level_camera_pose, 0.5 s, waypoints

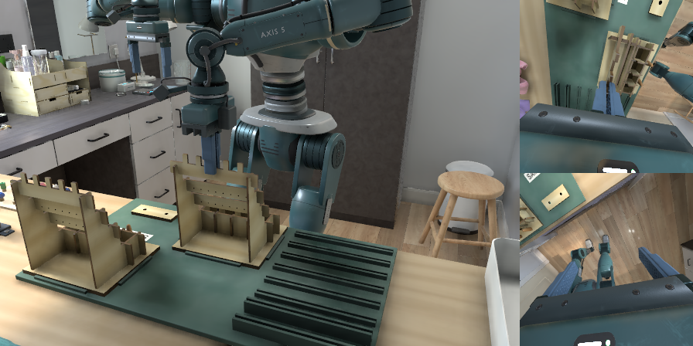R -282 175 1149, 0 100 0, -79 0 61, 110. L -89 286 741, 0 100 0, 38 0 92, 4. Base. Camera 487, 0 38 93, 100 1 0
R429544537500600500421500561110 L478572435500600500538500592004 B500500500

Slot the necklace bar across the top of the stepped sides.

L478573435499600500538500592000 B501500500
